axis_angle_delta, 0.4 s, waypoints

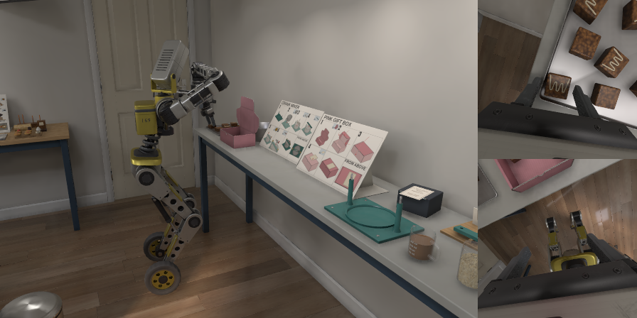R 240 37 256, 0 0 -100, 0 -100 0, 110. L 389 492 38, 31 10 -95, 29 -96 0, 64. Base. Camera -87 -2154 632, 23 92 -31, 97 -25 -1

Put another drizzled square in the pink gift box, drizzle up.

left position: 0.0 0.0 -1.1; rotation: -0.12 -0.97 -0.19 0.1
base: 0.0 0.0 0.0
